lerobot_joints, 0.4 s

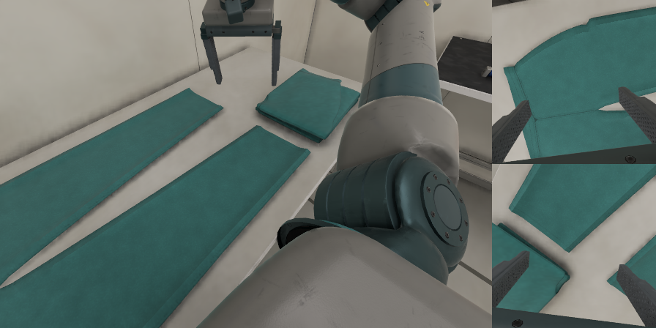R joints 124 71 -97 123 -78 113 -72, 449 -448 234, 7 -22 -97, 84 53 -6, 128. L joints 123 29 -113 66 118 -97 33, 702 266 293, 0 0 -100, 0 -100 0, 128. Torso joints 581. Base. Head -49 49. Camera 107 -60 504, 43 -49 -75, -75 -66 0
{"right_j1.pos": 123.7, "right_j2.pos": 71.0, "right_j3.pos": -96.6, "right_j4.pos": 122.6, "right_j5.pos": -78.5, "right_j6.pos": 112.7, "right_j7.pos": -72.2, "right_grip.pos": 100, "left_j1.pos": 123.3, "left_j2.pos": 29.2, "left_j3.pos": -113.2, "left_j4.pos": 66.0, "left_j5.pos": 118.3, "left_j6.pos": -96.7, "left_j7.pos": 32.6, "left_grip.pos": 100, "t1.pos": 581.5, "forward.pos": 0.0, "left.pos": 0.0, "turn_left.pos": 0.0, "pan.pos": -48.6, "tilt.pos": 48.7}

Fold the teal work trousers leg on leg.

{"right_j1.pos": 130.2, "right_j2.pos": 78.1, "right_j3.pos": -104.9, "right_j4.pos": 119.6, "right_j5.pos": -85.9, "right_j6.pos": 116.1, "right_j7.pos": -68.4, "right_grip.pos": 100, "left_j1.pos": 123.3, "left_j2.pos": 29.2, "left_j3.pos": -113.2, "left_j4.pos": 65.9, "left_j5.pos": 118.3, "left_j6.pos": -96.7, "left_j7.pos": 32.6, "left_grip.pos": 100, "t1.pos": 580.9, "forward.pos": 0.0, "left.pos": 0.0, "turn_left.pos": 0.0, "pan.pos": -48.6, "tilt.pos": 48.7}
